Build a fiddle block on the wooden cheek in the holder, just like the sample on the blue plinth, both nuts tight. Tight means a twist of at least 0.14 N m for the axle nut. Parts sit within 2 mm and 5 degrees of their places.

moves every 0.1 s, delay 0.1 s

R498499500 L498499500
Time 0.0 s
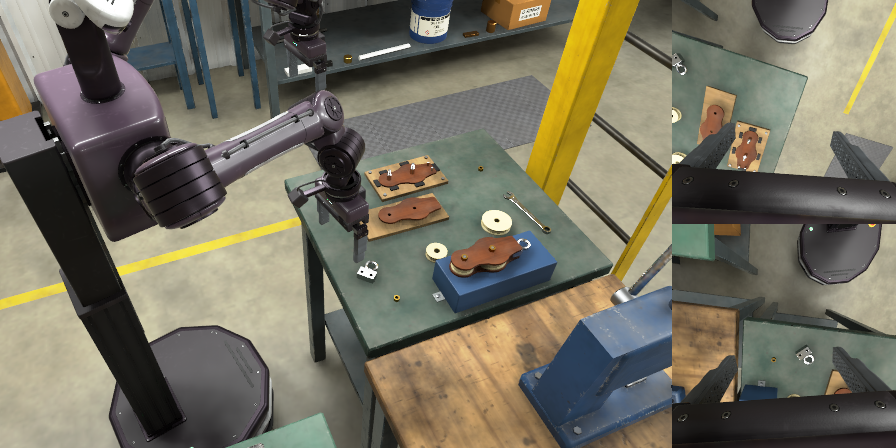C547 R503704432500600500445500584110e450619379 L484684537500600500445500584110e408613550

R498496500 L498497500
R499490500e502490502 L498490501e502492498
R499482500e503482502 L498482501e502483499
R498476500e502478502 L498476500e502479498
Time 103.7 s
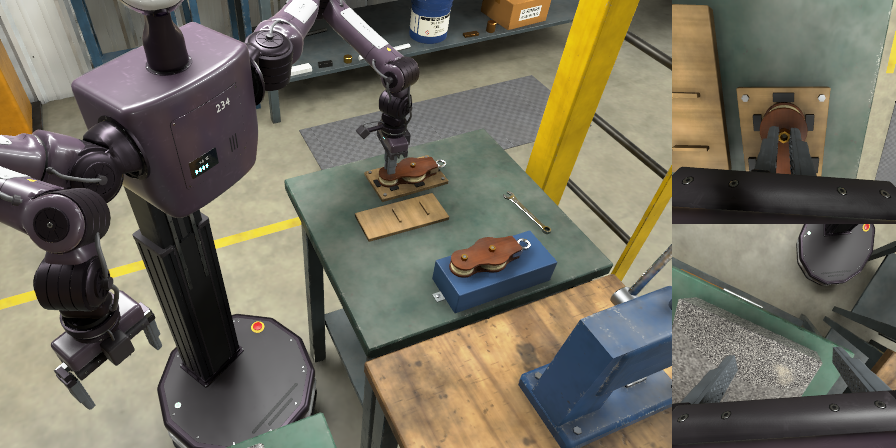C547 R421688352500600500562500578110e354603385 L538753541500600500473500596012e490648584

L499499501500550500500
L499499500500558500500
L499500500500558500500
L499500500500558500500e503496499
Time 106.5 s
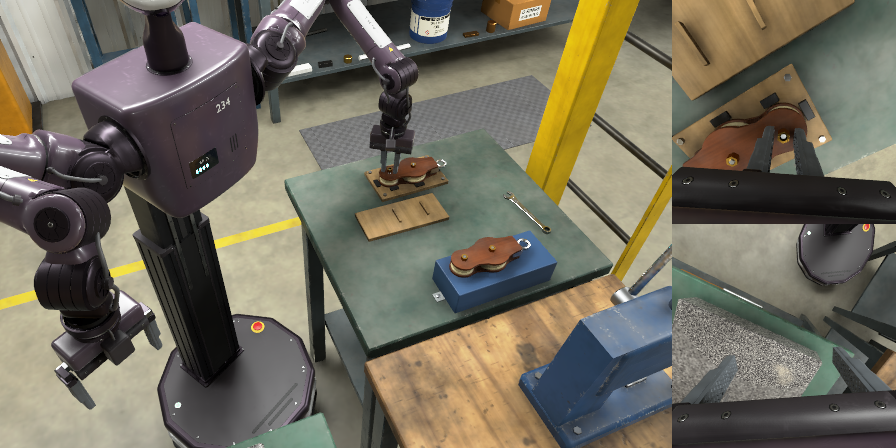C547 R421688352500600500562500578110e354603385 L538753541500600500403500525022e495637580

hold
hold
L500500500500475500500e497505503
L499500500500451500500
L499499501500443500500
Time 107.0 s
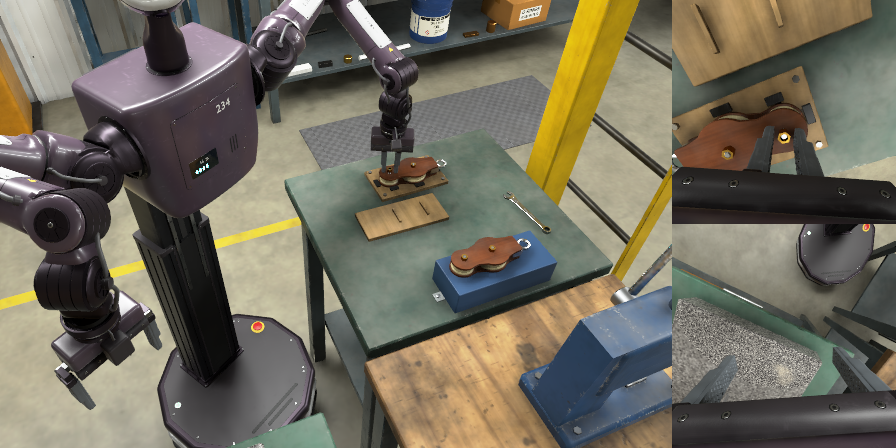C547 R421688352500600500562500578110e355603385 L538753540500600500400500499022e495638580

L499499501500442500500
L499499500500441500500e497506503
L499499500500441500500
L499500500500442500500
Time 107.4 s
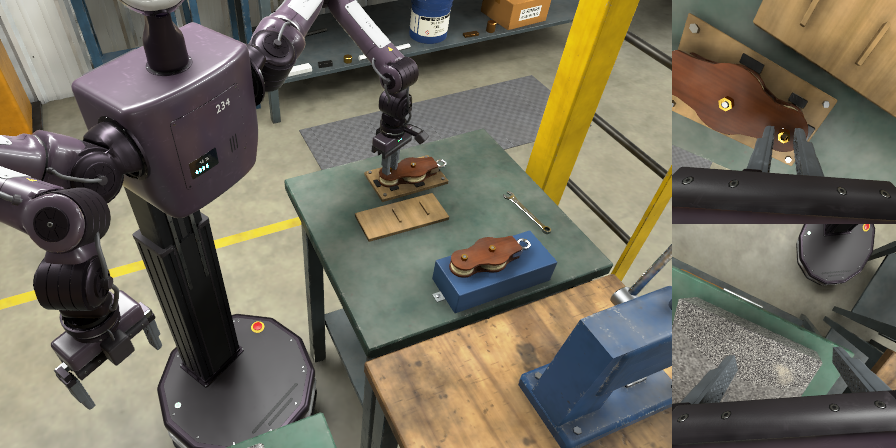C547 R421688352500600500562500578110e354603385 L538753541500600500438500421022e494640581

L498500500500442500500
L499499500500442500500e499506501
L499499501500442500500
L499499501500442500500
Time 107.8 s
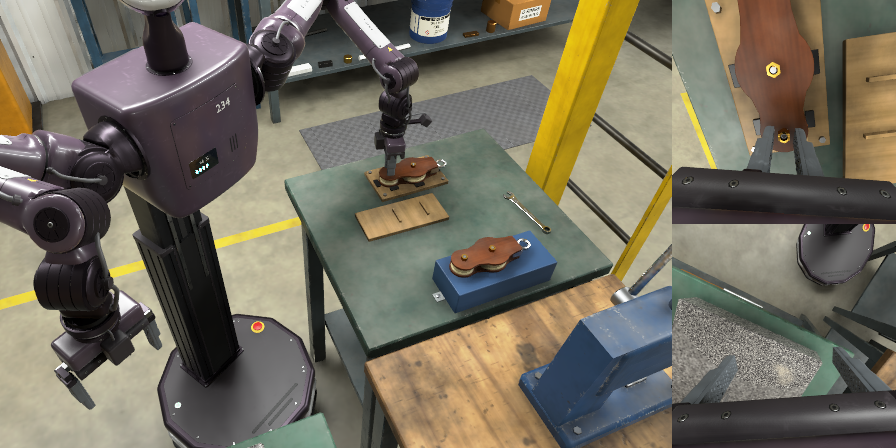C547 R421688352500600500562500578110e354603385 L538753540500600500522500402022e493642582

L498500501500442500500e500506500
L499500500500442500500
L499499500500441500500
L499499500500441500500e497506502
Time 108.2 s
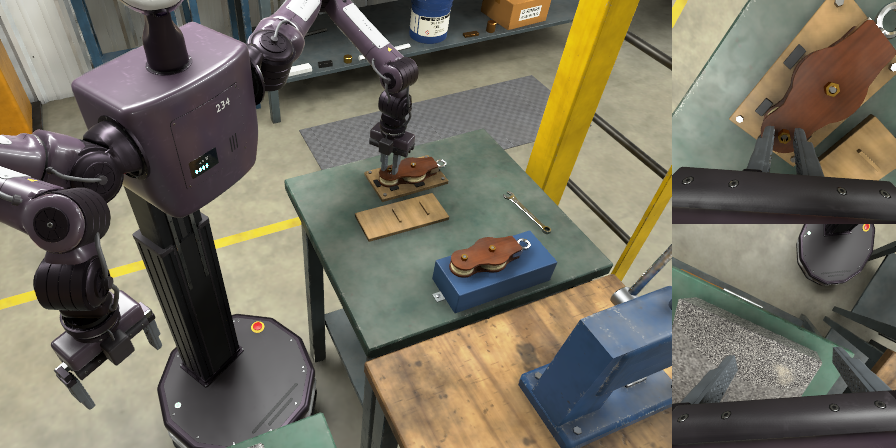C547 R421688352500600500562500578110e354603385 L538753541500600500590500456022e492643583

L499499500500442500500
L499499501500442500500
L499499501500442500500e499505501
L499500500500442500500
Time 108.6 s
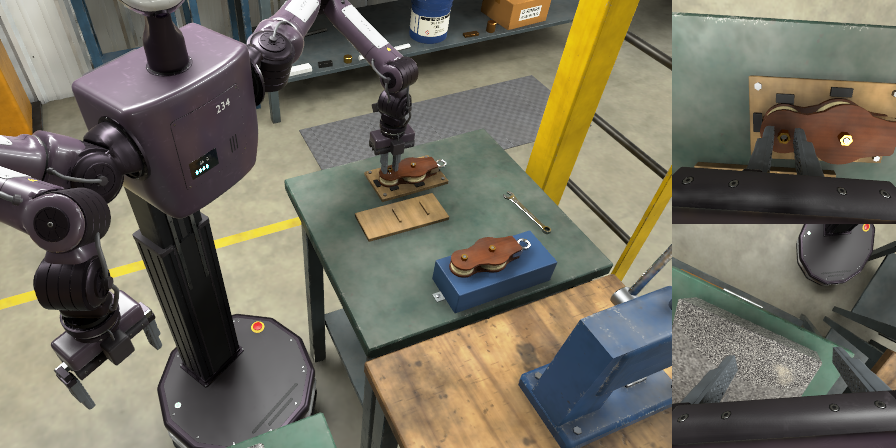C547 R421688352500600500562500578110e355603385 L538753541500600500591500542022e491645583

L499500500500442500500
L499500500500442501500e498506502
L499499500499443500500
L499499500500449500500
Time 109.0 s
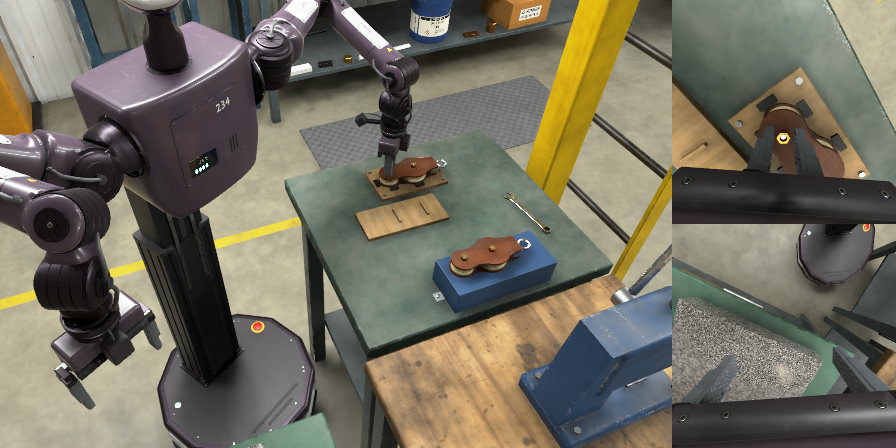C547 R421688352500600500562500578110e355603385 L538753541500600500524500597022e490648584

L499499500500458500478
L499499500500475500500
hold
hold
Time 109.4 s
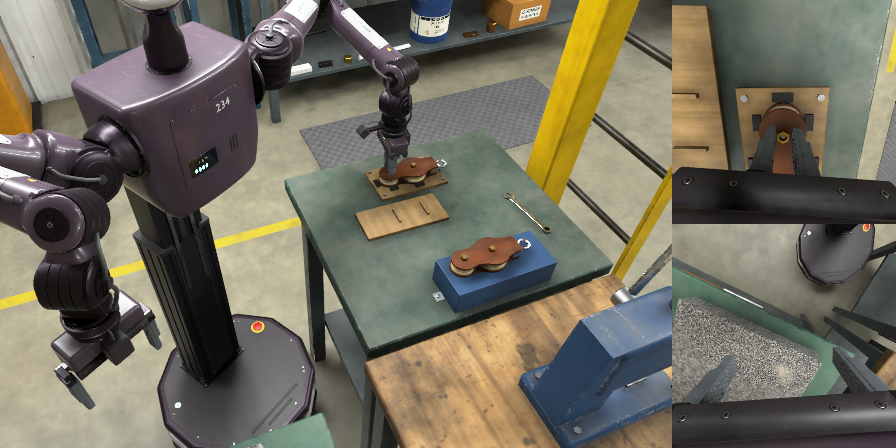C547 R421688352500600500562500578110e355603385 L538753541500600500473500596013e490648584

hold
hold
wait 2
L499500500500525500500e499501501
L499500500500550500500
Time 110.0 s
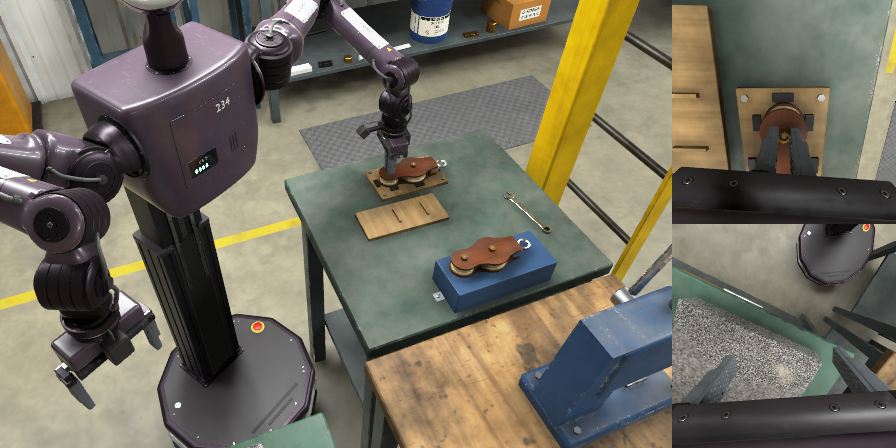C547 R421688352500600500562500578110e355603385 L538753541500600500479500598012e490648584

L499500500500557500500
L499500500500558500500e501496500
L499500500500558500500
L499500500500558500500
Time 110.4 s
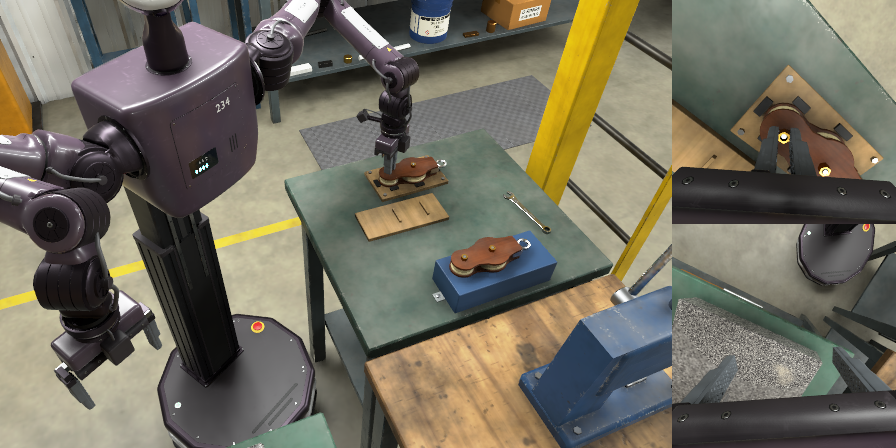C547 R421688352500600500562500578110e355603385 L538753541500600500561500579012e490647583

L499500500500558500500
L499500500500558500500e502497499
L499500500500558500500
L499500500500559500500
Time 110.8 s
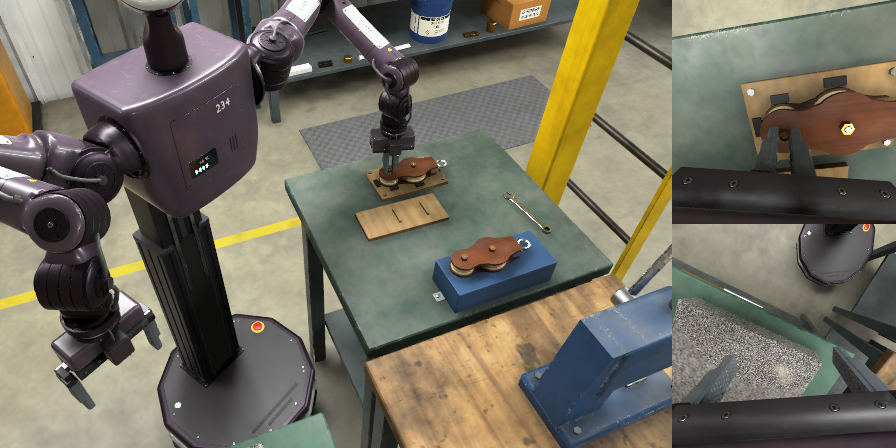C547 R421688352500600500562500578110e355603385 L538753541500600500600500502012e492645583

L499500500500559500500e502497499
L499500500500558500500
L499500500500558500500
L499500500500558500500
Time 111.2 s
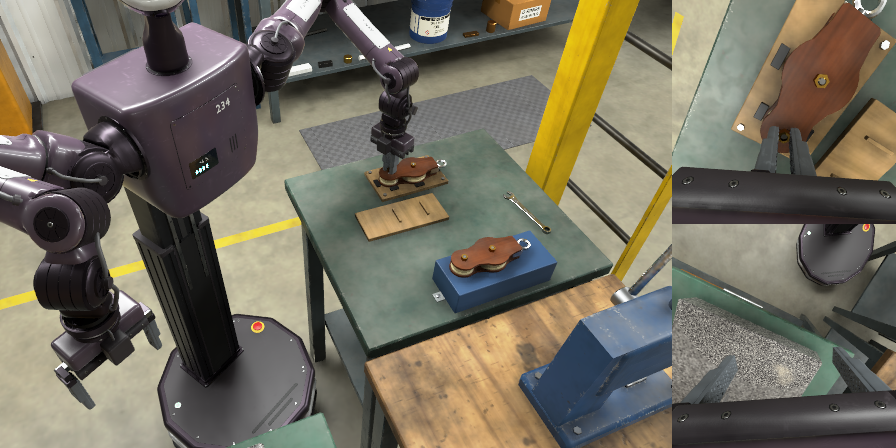C547 R421688352500600500562500578110e355603385 L538753541500600500564500423012e492643582

L499500500500558500500e502498499
L499500500500558500500
L499500500500558500500
L499500500500558500500e502497499
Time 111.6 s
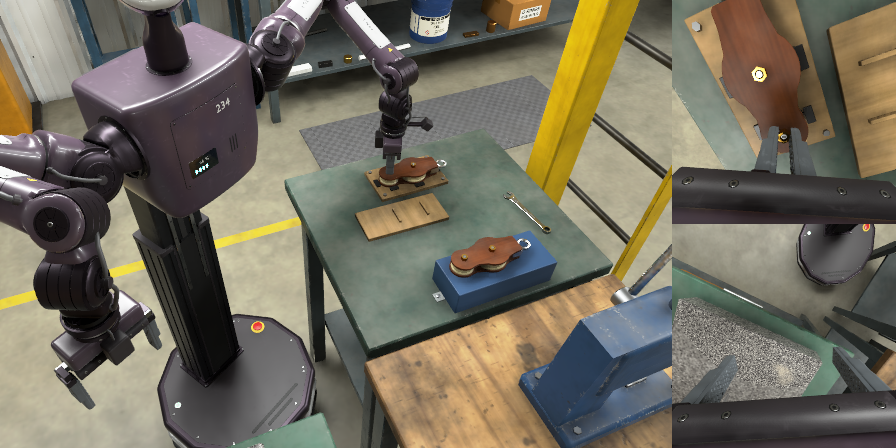C547 R421688352500600500562500578110e355603385 L538753541500600500469500405012e494640581

L499500500500559500500
L499500500500558500500
L499500500500558500500
L499500500500557500500e502498499
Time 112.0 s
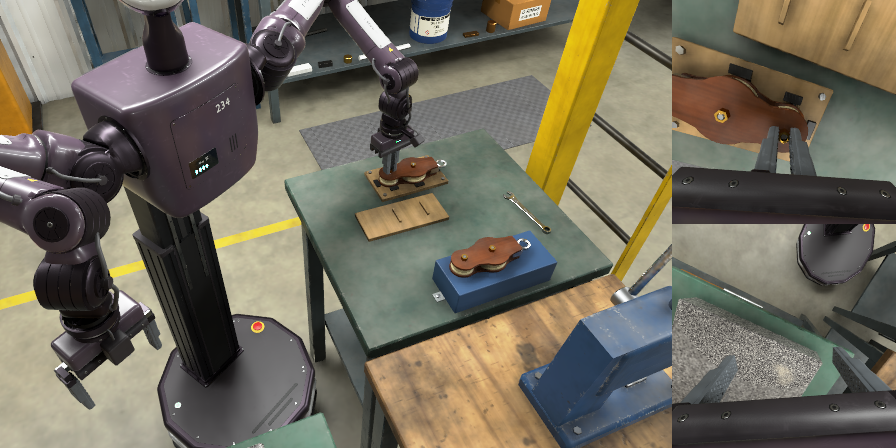C547 R421688352500600500562500578110e355603385 L538753541500600500407500464012e495638580

L499500500500551500500
L499500500500542500510
L499500500500525500500
hold
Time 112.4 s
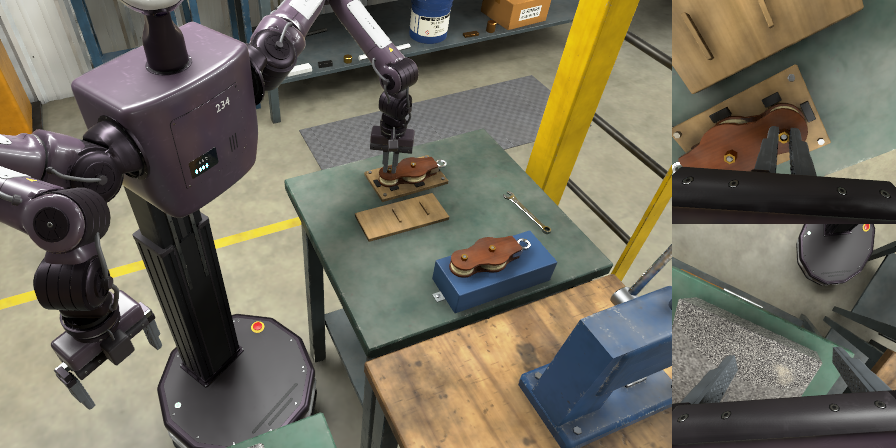C547 R421688352500600500562500578110e355603385 L538753541500600500403500523012e495638580

hold
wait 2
L499499501
hold
hold
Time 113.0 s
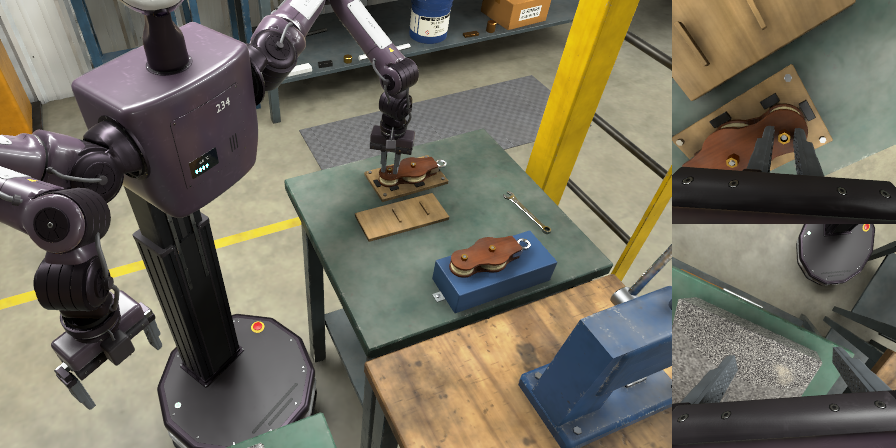C547 R421688352500600500562500578110e354603385 L538753541500600500403500525022e496637580

hold
L499499500500475500500
L499499500500451500500e498505502
L499500500500443500500
L499500501500442500500
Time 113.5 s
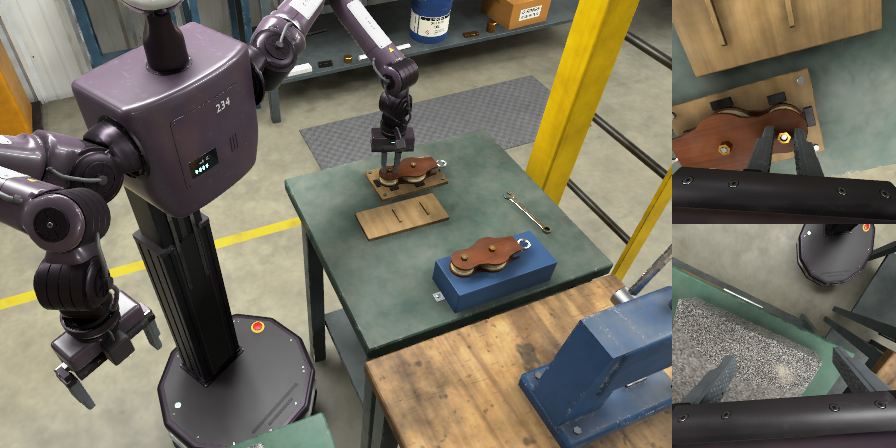C547 R421688352500600500562500578110e354603385 L538753541500600500401500488022e495638580

L499499501500442500500e498506502
L499499500500441500500
L499499500500442500500
L498500500500442500500e497505502
